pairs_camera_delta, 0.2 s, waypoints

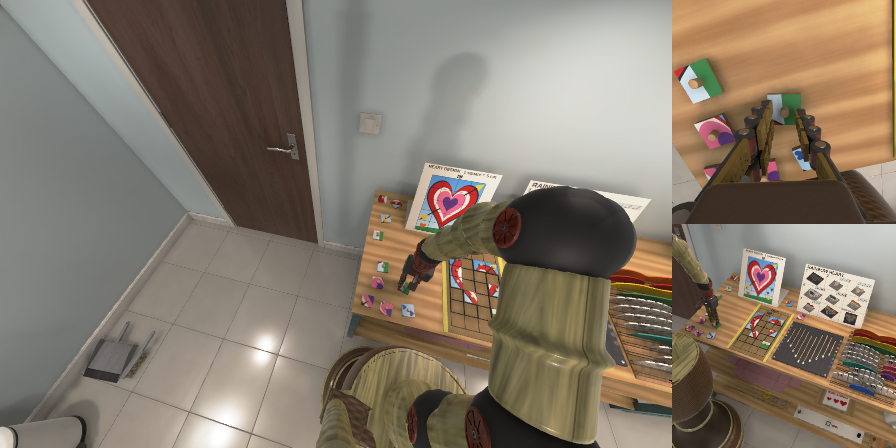R 282 235 887, 0 57 82, 89 37 -26, 27. Base. Camera 905, 0 -56 -83

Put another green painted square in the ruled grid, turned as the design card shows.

position x=+0 y=+8 z=+10 grip=-27 | base forward=+0 left=+0 turn_left=+0.0
